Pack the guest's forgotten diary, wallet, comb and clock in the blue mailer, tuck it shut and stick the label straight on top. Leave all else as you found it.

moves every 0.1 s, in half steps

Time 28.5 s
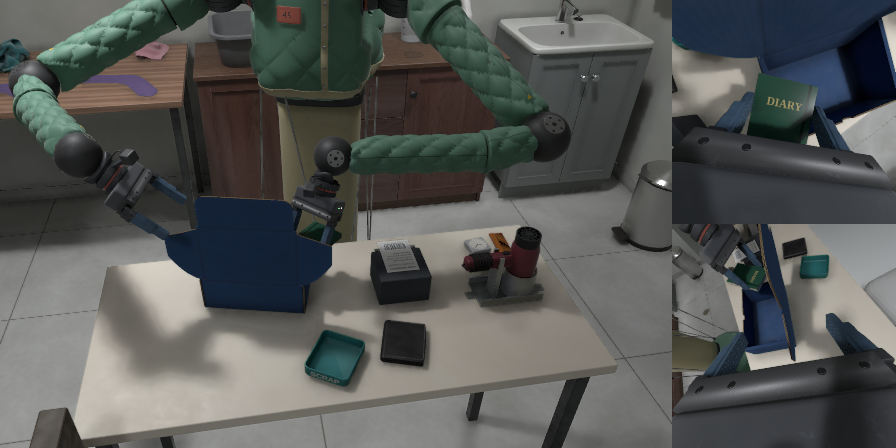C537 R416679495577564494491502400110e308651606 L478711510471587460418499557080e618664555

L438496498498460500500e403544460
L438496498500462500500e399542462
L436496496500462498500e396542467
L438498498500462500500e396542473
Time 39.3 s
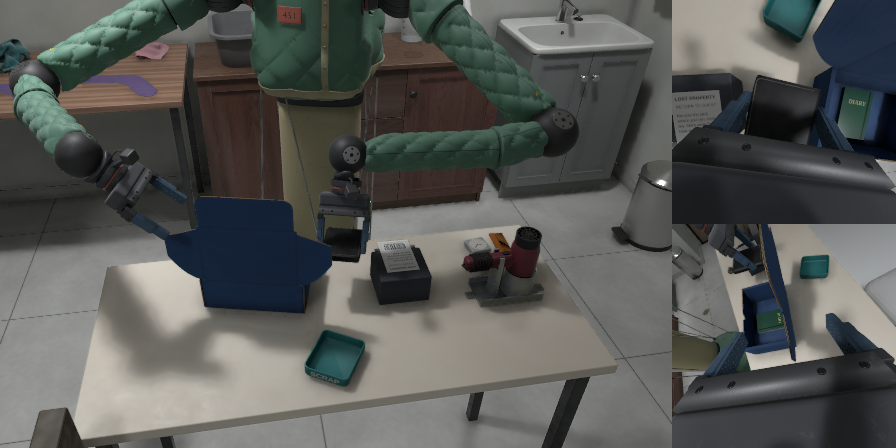C537 R416679495577564494491502400110e308652606 L499711508494588453401500512086e627663562

L392498527e398548446
L387498513500498500500e388544443
L388496503e384536445
L390496497500498500500e385532449
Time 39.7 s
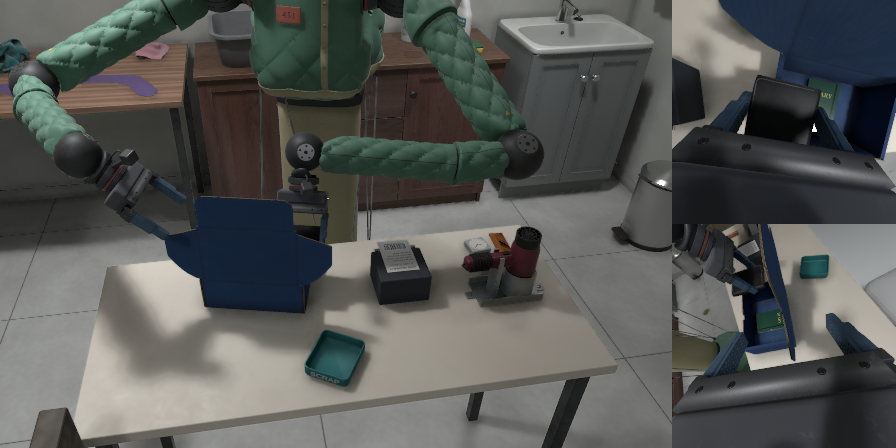C537 R416679495577564494491502400110e308651606 L476711510495588453401500511086e606672552

L393496495e387526455
L404496496498498502500e398522464
L422496499498498502500e414516473
L446498501e439510482
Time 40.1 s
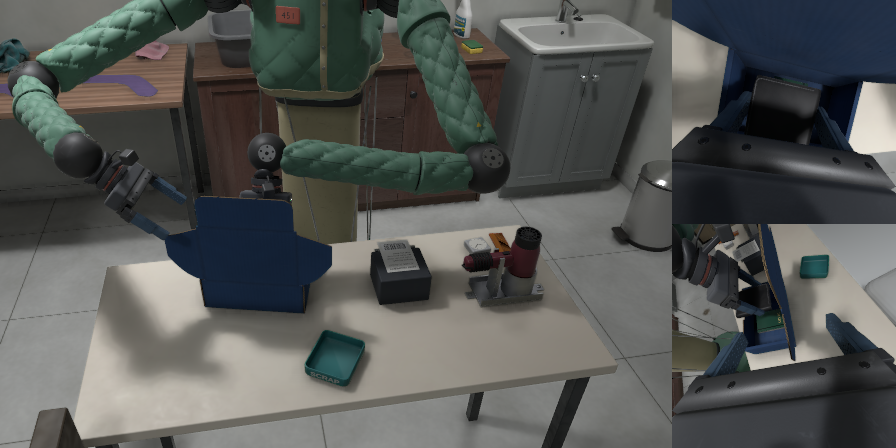C537 R416679495577564494491502400110e308651606 L456711509495588453400500509086e585676544

L468496500
L488496501
hold
hold
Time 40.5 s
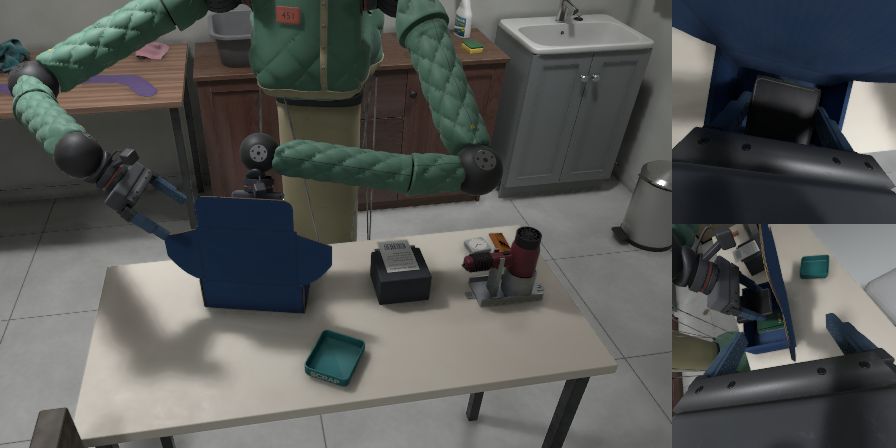C537 R416679495577564494491502400110e308651606 L453711509495588453400499509086e581677543

hold
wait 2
L502498500
hold
hold
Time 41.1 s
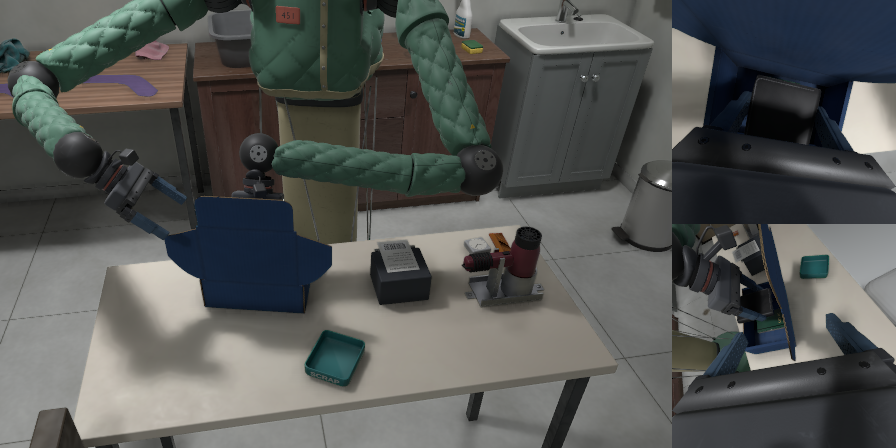C537 R416679495577564494491502400110e308651606 L453711508495588453400499509086e581677543

hold
L502502498
L501512492
L501528484502500498500
L499540480
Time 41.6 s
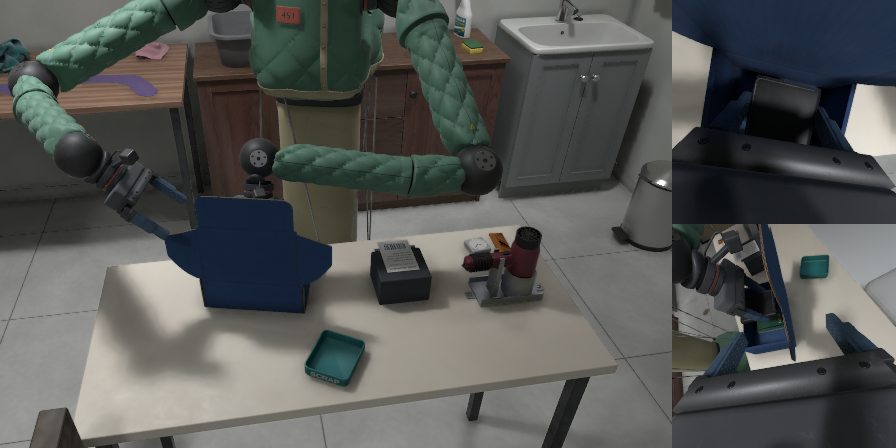C537 R416679495577564494491502400110e308651606 L453714506496588453400500509086e581678543

L499554482
L499564488
L502562494
L502554498
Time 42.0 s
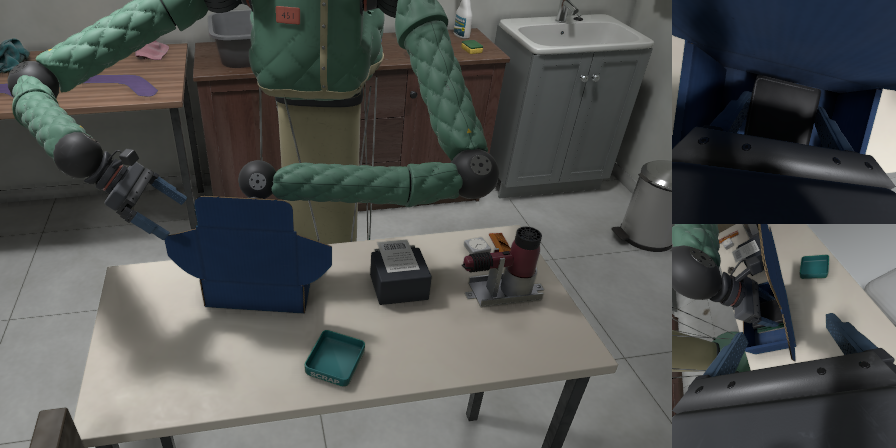C537 R416679495577564494491502400110e308651606 L453727503496589454400501509086e580681546

L502542500
L502530502
L502518502
L502514502500500500518
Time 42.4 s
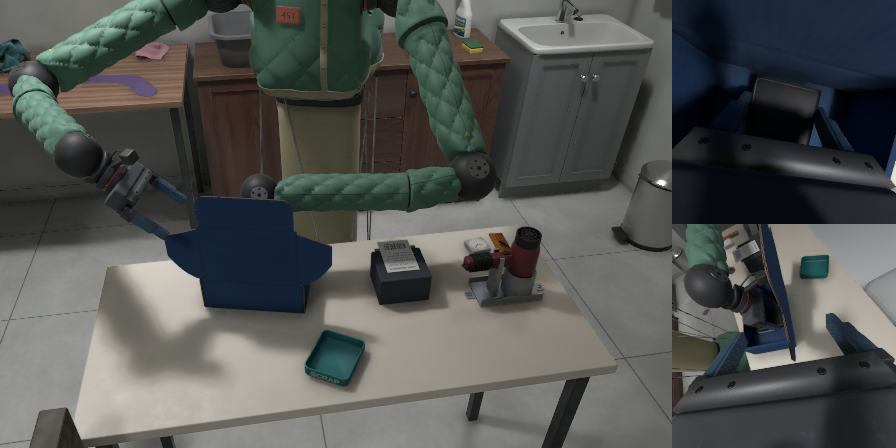C537 R416679495577564494491502400110e308651606 L453734503496588454400500509086e580684548

L502508502
hold
hold
L502496502
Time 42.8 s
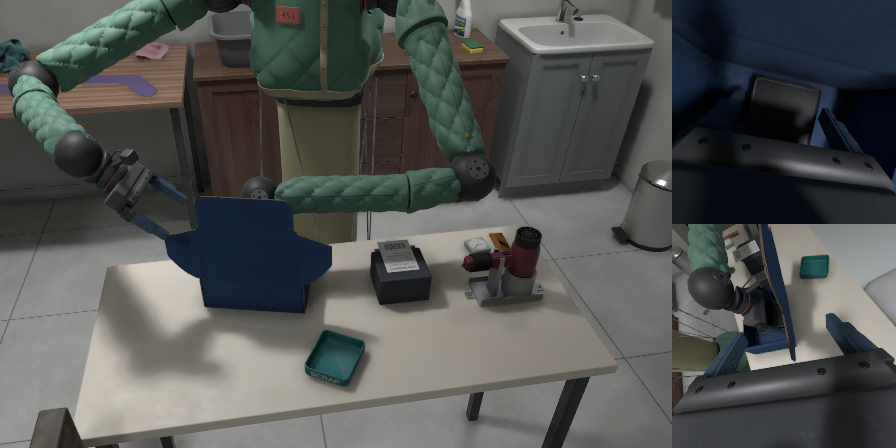C537 R416679495577564494491502400110e308651606 L453736503496589454400501509104e580685548

L502488502
L502474504
L501452508e497482484
L505432512
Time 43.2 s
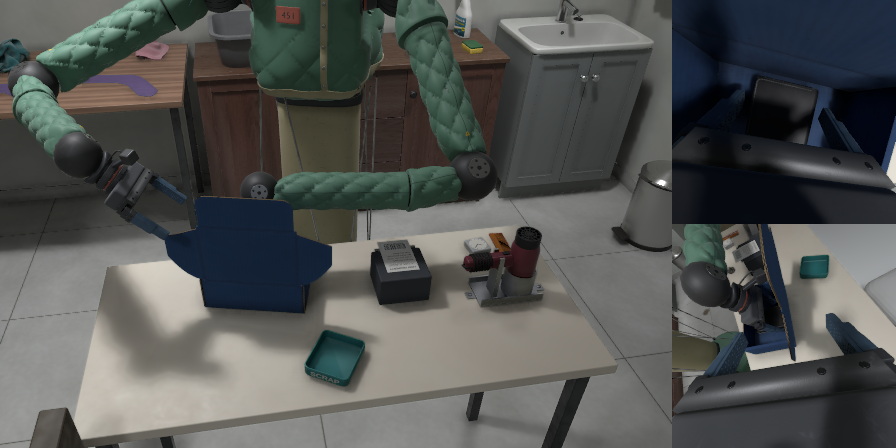C537 R416679495577564494491502400110e308651606 L453731503496589454400500509104e580683547

L517416517
L536416524500498500495
L566436528502496500500
L590462532504496500491
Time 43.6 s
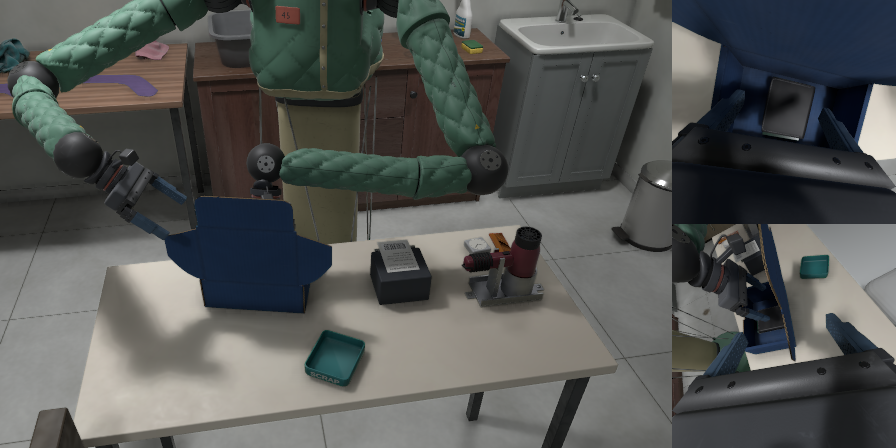C537 R416679495577564494491502400110e308651606 L460716508496589454400500508103e587678546

L606482533504496500500
L610490535504496500496e599478538
L612494535504496500500e601472544
L608494533504496500496e599472548
